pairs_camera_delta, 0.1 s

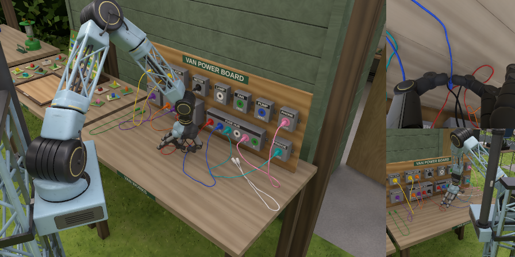R -34 101 1563, -1 75 66, -96 -19 20, 5, tips 0 -17 156, 30 123 158, 0 12 156, -30 123 159. Base. Camera 985, 1 -84 -54

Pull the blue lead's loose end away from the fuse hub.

position x=+0 y=+0 z=+0 rotation rx=-0.3 ry=+0.1 rz=+0.0 grip=-4 thumb thumb_x=+0 thumb_y=+0 thumb_z=+0 index index_x=+0 index_y=+0 index_z=+0 middle middle_x=+0 middle_y=+0 middle_z=+2 ring ring_x=+0 ring_y=+1 ring_z=+0 | base forward=+0 left=+0 turn_left=+0.0
